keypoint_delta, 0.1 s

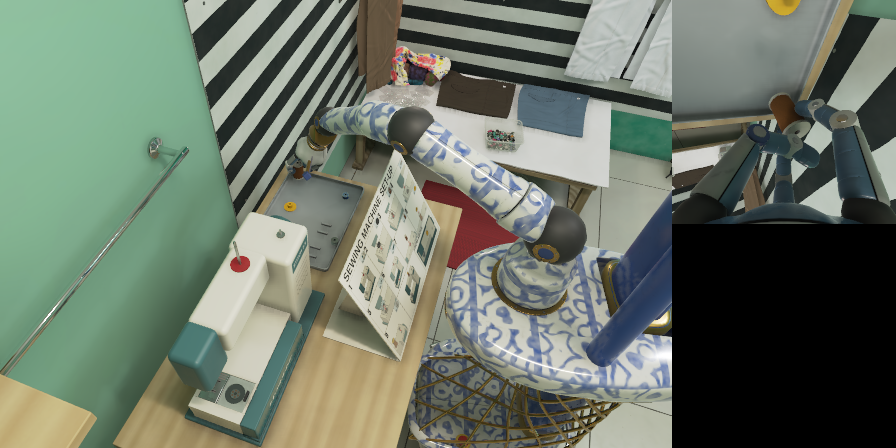R -109 1041 1076, -35 90 26, -72 -44 54, 35, tips 0 28 103, 21 11 148, -22 12 148. Base. Camera 1102, 0 77 64, 100 1 0

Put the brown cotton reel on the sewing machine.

R506454491490494508511507493t500500500i491498497m510499497 B500500500
